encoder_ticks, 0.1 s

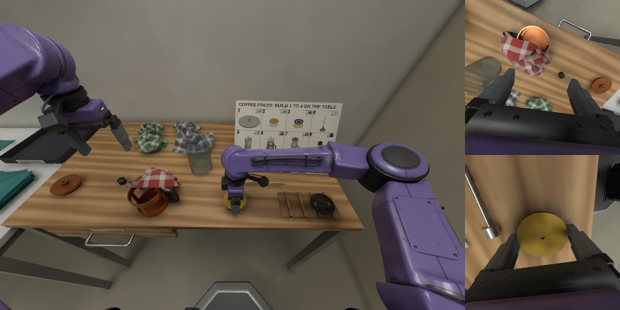R joints 101 23 78 106 -54 -95 20, 425 -9 880, 0 0 -100, -100 0 0, 86. L joints 148 64 58 101 -12 -136 96, 440 340 1122, 0 0 -100, -18 98 0, 94. Torso joints 683. Base. Head 0 45. Camera 131 0 1403, 71 0 -71, 0 -100 0
3195,2307,2930,3251,1431,970,2276,86,3733,2772,2712,3193,1916,496,3137,94,683,0,0,2048,2049,2561

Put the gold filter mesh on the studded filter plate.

3193,2306,2929,3251,1428,973,2276,83,3733,2772,2712,3193,1916,496,3137,94,683,0,0,2048,2050,2561
